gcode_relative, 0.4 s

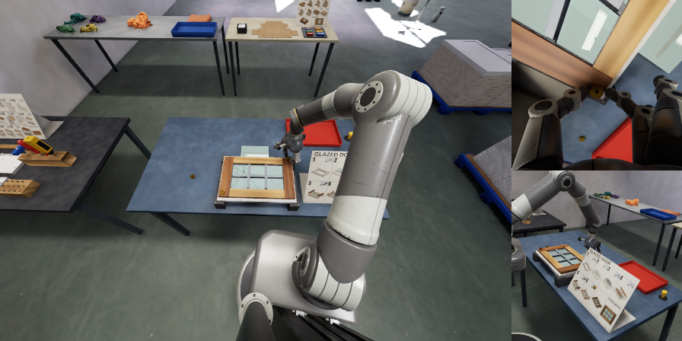R 613 99 921, 0 0 -100, 80 60 0, 29, tips 0 -27 176, 30 104 172, 0 25 178, -30 104 172. Base. Head 11 57. Camera 9 171 1681, 53 10 -84, 19 -98 0

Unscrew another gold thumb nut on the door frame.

G91 G1 X0.3 Y0.0 Z0.4 A-0.1 B0.1 C-47.9 S30.8
M100 (thumb) 0.0 -1.4 0.1
M100 (index) 0.0 11.5 -10.0
M100 (middle) 0.0 1.2 0.1
M100 (ring) 0.0 12.9 -9.2
